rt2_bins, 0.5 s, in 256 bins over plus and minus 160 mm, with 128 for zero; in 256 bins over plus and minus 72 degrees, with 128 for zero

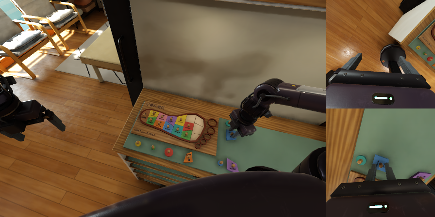R 329 -432 41, 0 0 -100, -100 7 0, 26. L 435 287 256, 0 0 -100, 0 -100 0, 110. Base. Camera 124 -22 677, 56 -17 -81, -29 -96 0

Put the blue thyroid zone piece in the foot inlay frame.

0 128 128 122 128 128 128 255 128 128 128 128 128 128 0 128 128 128
